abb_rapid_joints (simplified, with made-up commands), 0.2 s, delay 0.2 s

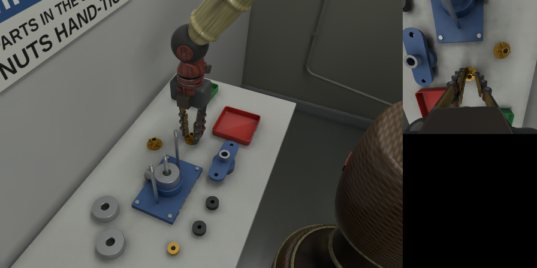R joints -21 26 35 82 0 37 -80, 594 214 33, 0 0 -100, 98 18 0, 26. Torso joints 261. Camera 229 692 670, 39 -56 -73, -82 -57 0
MoveAbsJ [-20.6,25.5,35.2,82.0,0.3,36.8,-79.9], v10, fine, tool0;
g_MoveTo 26.5;
Set_torso [260.8];

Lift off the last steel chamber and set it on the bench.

MoveAbsJ [-20.6,24.3,35.1,82.7,0.5,36.9,-80.1], v30, fine, tool0;
g_MoveTo 68.4;
